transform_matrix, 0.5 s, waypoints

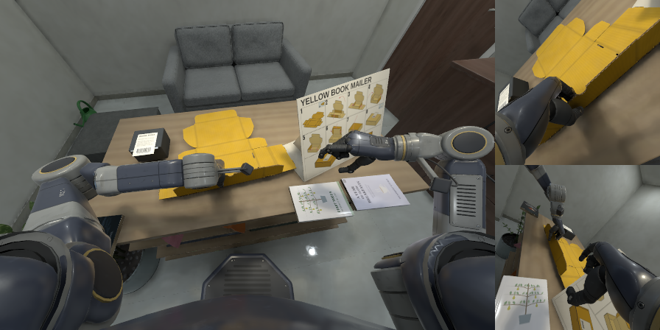R 381 -239 170, 15 45 -88, 28 84 47, 42, tips 15 8 117, 15 86 118, 6 44 75, -10 40 66, -22 39 60. L 386 91 44, -11 -1 -99, -99 -9 11, 0, tips 16 -42 122, 20 -55 125, 4 -54 124, -12 -51 121, -27 -54 109. Base. Head 0 54. Camera 105 -1 552, 58 0 -82, 0 -100 0
right matrix: -0.950 0.276 0.146 0.381 0.312 0.839 0.445 -0.239 0.001 0.469 -0.883 0.170; gripper: 0.042; thumb: 0.015 0.008 0.117; index: 0.015 0.086 0.118; middle: 0.006 0.044 0.075; ring: -0.010 0.040 0.066; little: -0.022 0.039 0.060
left matrix: 0.093 -0.989 -0.111 0.386 -0.996 -0.092 -0.015 0.091 0.005 0.112 -0.994 0.044; gripper: 0.000; thumb: 0.016 -0.042 0.122; index: 0.020 -0.055 0.125; middle: 0.004 -0.054 0.124; ring: -0.012 -0.051 0.121; little: -0.027 -0.054 0.109
base: 0.000 0.000 0.000
head: 0.000 0.951

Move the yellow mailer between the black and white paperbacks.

right thumb: 0.015 0.008 0.118
left matrix: 0.082 -0.989 -0.121 0.381 -0.997 -0.081 -0.012 0.094 0.003 0.121 -0.993 0.043; thumb: 0.019 -0.070 0.107; index: 0.020 -0.035 0.116; middle: 0.005 -0.048 0.121; ring: -0.011 -0.048 0.119; little: -0.028 -0.054 0.109
